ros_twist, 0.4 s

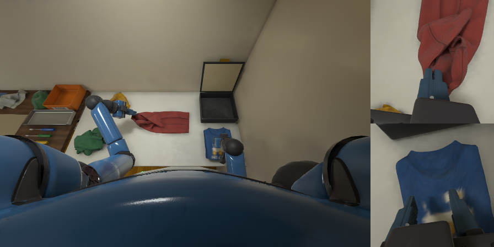R 344 -201 106, 47 0 -88, 0 -100 0, 50. L 512 332 135, 26 -49 -83, -95 0 -30, 2. Base. Head 0 63. Camera 93 0 811, 46 0 -89, 0 -100 0

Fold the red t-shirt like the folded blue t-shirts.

right_twist: {linear: {x: 0.000, y: 0.000, z: 0.000}, angular: {x: 0.00, y: 0.00, z: 0.00}}
right_gripper: {position: 0.050}
left_twist: {linear: {x: 0.001, y: 0.056, z: -0.084}, angular: {x: -0.23, y: 0.21, z: -0.02}}
left_gripper: {position: 0.001}
cmd_vel: {linear: {x: 0.000, y: 0.000}, angular: {z: 0.000}}
head: {pan: 0.00, tilt: 0.00}
